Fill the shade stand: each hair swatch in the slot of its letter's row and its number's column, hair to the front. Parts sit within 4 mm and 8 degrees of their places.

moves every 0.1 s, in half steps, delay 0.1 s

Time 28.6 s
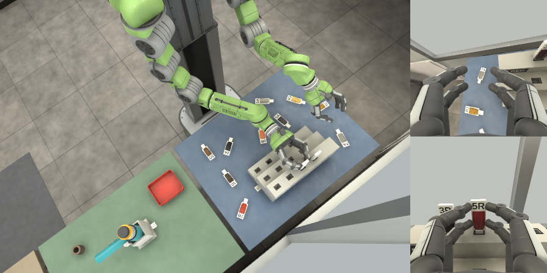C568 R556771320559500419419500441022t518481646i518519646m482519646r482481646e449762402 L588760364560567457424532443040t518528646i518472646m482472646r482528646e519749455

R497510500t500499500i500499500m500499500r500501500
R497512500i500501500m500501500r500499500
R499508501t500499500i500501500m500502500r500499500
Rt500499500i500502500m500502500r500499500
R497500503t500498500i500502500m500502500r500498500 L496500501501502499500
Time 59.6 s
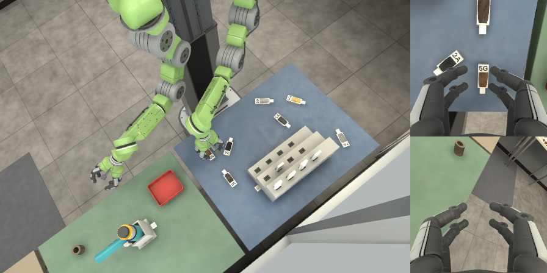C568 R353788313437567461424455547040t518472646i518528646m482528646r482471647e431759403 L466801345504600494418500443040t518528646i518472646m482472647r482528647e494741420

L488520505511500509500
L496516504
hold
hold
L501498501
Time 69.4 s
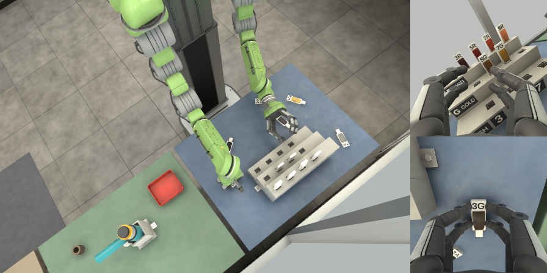C568 R487812314500600500418500443022t519481646i518519646m482519646r482481646e449753382 L547782355533498406426562473040t519528646i518472647m482472647r482528647e509764487

L509504533522504468500
L511504533529500473500
L507504531531500477500
L509502530530500480500e485478522
R501496504e500504503 L509502530530498480500e489476518
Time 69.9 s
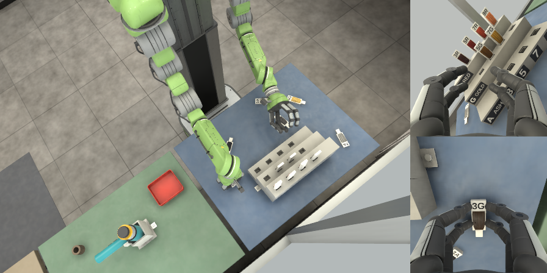C568 R487812314500600500418500443022t519481646i518519646m482519646r482481646e449752382 L549784363532514406443582493040t519528646i518472647m482472647r482528647e505760493

R503486506497500497500 L510502532533500480500
R511470509490500493500 L510506534536500480500
R519456515483500488500 L510500534535502482500
R526450519477502484500 L510502534535504482500
R532452522473502479500 L509502533536506483500
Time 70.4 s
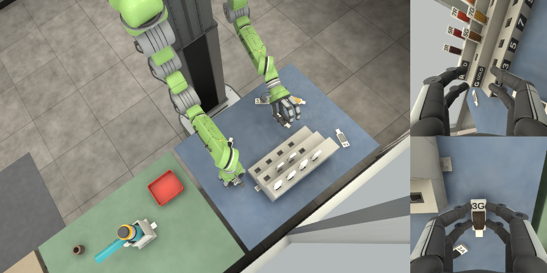C568 R491804317508599489417500444022t519481646i518519646m482519646r482481646e446755388 L552786372535537414459589521040t519528646i518472647m482472647r482528647e502757497

R540460523468500478500 L510504532536508483500
R549470526468500478500 L510504532536508486500
R558474528470500476500 L512502530536510486500
R565474532470502476500 L510504532537510487500
R569472534470502476500 L510506532537512490500
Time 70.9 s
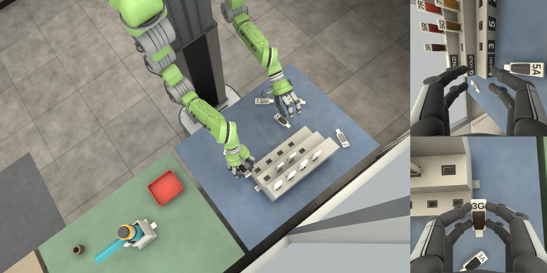C568 R506795323527588462417501444022t519481646i518519646m482519646r482481646e439759402 L555788380535558427474581553040t519528646i518472647m482472647r482528647e500756495

R572472537470500476500 L510504532537514490500
R572472537470500476500 L512502530537514490500
R572470537470500476500 L509504530536516491500
R569472537470502476500 L512506530536516494500
R569472537470502476500 L512506530537518496500
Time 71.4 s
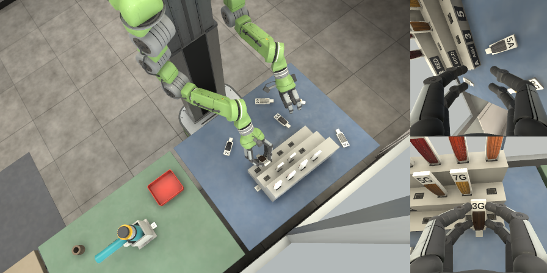C568 R525787332543567440417503445022t519481646i518519646m482519646r482481646e434761408 L558790389531577444490561579040t519528646i518472647m482472647r482528647e501756489

R571472538470500476500 L512504530535520497500
R572474537470500476500 L510504532535520500500
R574474535468502478500 L512504530535520503500
R574472533468502478500 L512506530534522504500
R573476525468500478500 L512506530532524505500
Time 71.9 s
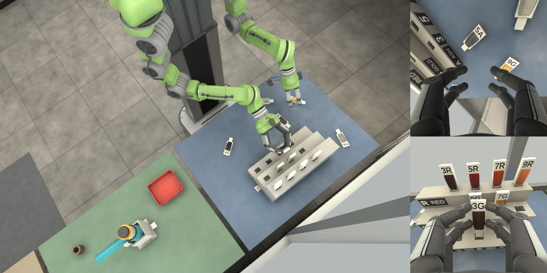C568 R545779340552538424417504445022t519481646i518519646m482519646r482481646e438763407 L561791397522591466506534594040t519528646i518472647m482472647r482528647e505757479

R567484517467498479500 L512506530534524507500
R555492506467498482500e523504498 L510510529531524510500e523484463
R543498499467498482500e536508494 L509516527529526511500
R530504494472498485500 L505526523528526512500
R519506491479496489500 L506532516525526512500
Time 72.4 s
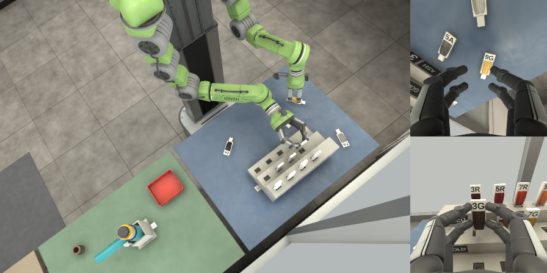C568 R559777342557506418418501443022t518481646i518519646m482519646r482481646e448764406 L563796405509599488527509596040t519528646i518472647m482472647r482528647e511755470

R507506493489496494500 L505536512521524514500
R500506497 L501536507515520510500
R497502500499500499500 L498530504508512506500
R496500501 L497520503
L499510501
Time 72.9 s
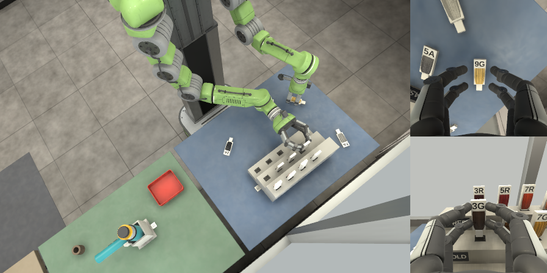C568 R561778341558500419419500442022t518481646i518519646m482519646r482481646e449764405 L564804407500600500541500591040t519528646i518472647m482472647r482528647e515756465

R497498500
hold
hold
hold
Rm500476490r500524491
R496498501
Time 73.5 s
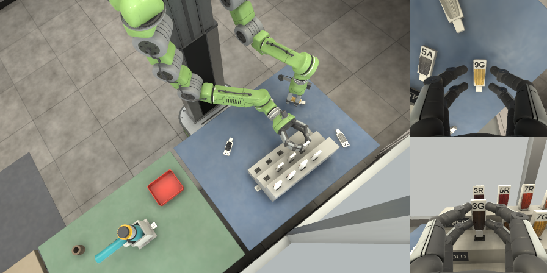C568 R561778340558500419419500442022t518481646i518519646m482519646r482481646e450764405 L564805407500600499541501591040t519528646i518472647m482472647r482528647e515756465

L496500501
hold
R497498500 L497498500
hold
hold
R499502499 L500512503
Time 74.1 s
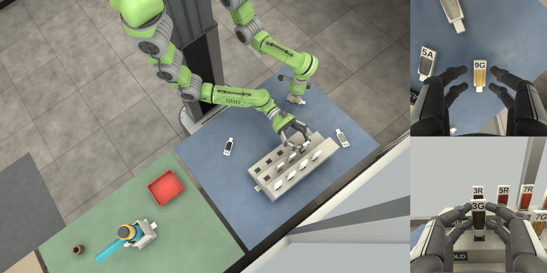C568 R560778340558500419419500442022t519481646i518519646m482519646r482481646e449764405 L564805407500600499540501591040t519528646i518472647m482472647r482528647e515756465

R499506499499500501500 L501522504503500500500t500498500i500503500m500503500r500497500
R500510500 L500526503t500495500i500505500m500505500r500495500
R499512501 L500524500i500505500m500505500
R499514501 L499522501t500495500i500505500m500505500r500495500
R499512501 L499514501t500495500i500505500m500505500r500495500
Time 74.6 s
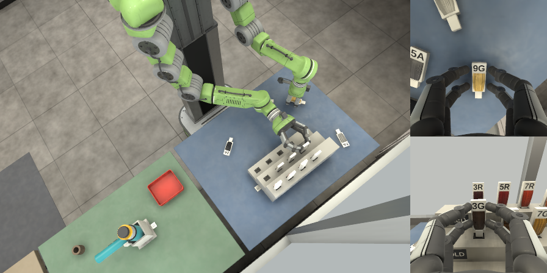C568 R561781340558500419419499442022t519481646i518519646m482519646r482481646e450764405 L564811407500600501541499591030t519523646i518477647m482477647r482523646e515758465

R497510500r500524489 L499506501t500495500i500505500m500505500r500495500
R497508500 L497506503t500495500i500505500m500505500r500495500
L497506503500498500500t500497499i500505499m500505499r500496499
Lt500491497i500515495m500515495r500486495
Lt500484493i500524490m500524490r500477490
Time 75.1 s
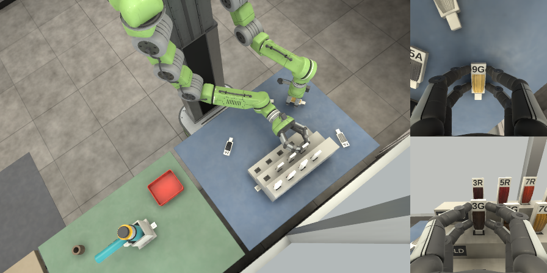C568 R561782340558500419419500442022t519481646i518519646m482519646r482481646e451764405 L564811407500600500540500592024t519519647i518479647m482480647r482520646e515758465

Lt500482492i500527488m500526488r500474488
R499500501t500513495i500481493m500482493r500519493 Li500526489m500525489r500475489
R499506501t500504498i500493498m500494498r500507498 Li500525489
R499512501t500499500i500501500m500501500r500499500
R499510501t500499500i500501500m500501500r500499500
R499506501t500499500i500502500m500501500r500499500
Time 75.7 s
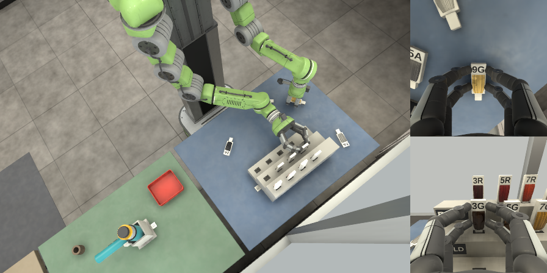C568 R561784340558500419419499442025t519479646i518521646m482521646r482479647e451764405 L564812407500600500540500592022t519518646i518480646m482481646r482519646e515758465

Rt500498500i500502500m500502500r500498500
Rt500494500i500505500m500505500r500494500
R494494505t500494500i500506500m500506500r500493500
R488490514
R481484523t500498500
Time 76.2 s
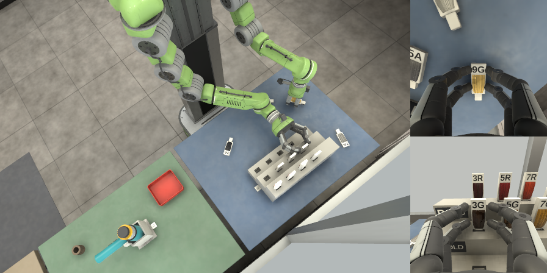C568 R560784341558500419419499442037t519473646i518527646m482526646r482473647e450764405 L564812407500600500540500592022t519518646i518480646m482481646r482519646e515758465

R473480527502502496500m500502500
R469478523505506485500
R466480513509510475500
R469486502513512469500
R472490490514514468500
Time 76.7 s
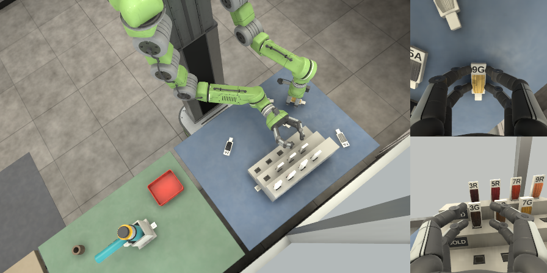C568 R553780346554497416417513446040t519472646i518528646m482529646r482471647e444765407 L564812407500600500540500592022t519518646i518480646m482481646r482519646e515758465

R471492480514516468500
R468490478515516467500
R466490475515516467500
R464490476515516467500 L497502503
R464488476515516467500 L497494500501502501500
